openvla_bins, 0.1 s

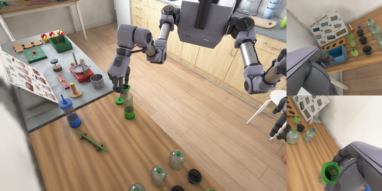R -88 -39 708, 0 71 71, -37 66 -66, 40, tips 14 19 124, 23 76 125, 5 72 125, -12 41 61, -27 38 55. L 475 97 566, 0 71 70, 48 -61 62, 96, tips 15 12 123, 26 -105 124, 5 -106 125, -16 -106 122, -40 -102 103. Base. Camera 762, 0 -71 -70

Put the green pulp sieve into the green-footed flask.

128 128 128 128 128 128 67 128 128 128 128 128 128 128 128 128 128 128 128 128 128 128 128 128 128 128 128 128 255 128 128 128 128 128 128 128 128 128 128 128 128 128 128 128 118 120 131
